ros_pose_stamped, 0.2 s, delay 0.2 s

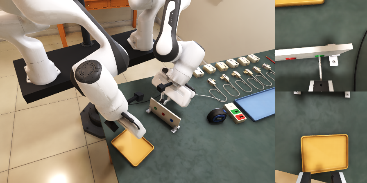R 698 -175 115, 11 32 -94, 97 17 18, 29. L 639 60 51, 7 -57 -82, -99 -12 0, 0. Camera 995 -358 650, -56 41 -72, 55 83 5
right_pose: {position: {x: 0.6980, y: -0.1750, z: 0.1151}, orientation: {x: -0.622, y: -0.763, z: -0.164, w: 0.058}}
right_gripper: {position: 0.0293}
left_pose: {position: {x: 0.6390, y: 0.0595, z: 0.0507}, orientation: {x: 0.714, y: -0.633, z: 0.225, w: 0.197}}
left_gripper: {position: 0.0004}

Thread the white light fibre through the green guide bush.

right_pose: {position: {x: 0.6980, y: -0.1746, z: 0.1151}, orientation: {x: -0.622, y: -0.764, z: -0.164, w: 0.058}}
left_pose: {position: {x: 0.6437, y: 0.0360, z: 0.0505}, orientation: {x: 0.714, y: -0.633, z: 0.225, w: 0.197}}
left_gripper: {position: 0.0001}
